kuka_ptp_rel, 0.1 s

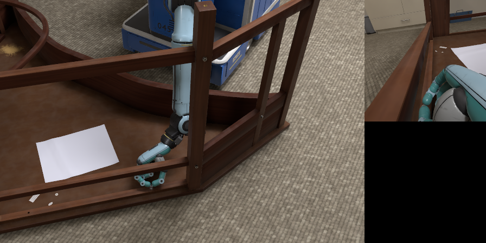R joints -32 105 25 27 65 -39 29, 973 312 50, 54 37 -75, 56 -83 0, 0, tips 20 43 129, 22 65 130, 8 53 75, -12 49 68, -26 49 61. Camera 1666 823 1287, -60 -34 -72, -51 86 2

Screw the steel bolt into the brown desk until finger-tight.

PTP_REL {A1 -0.25, A2 0.80, A3 -0.85, A4 -0.40, A5 1.27, A6 -0.87, A7 -0.80}
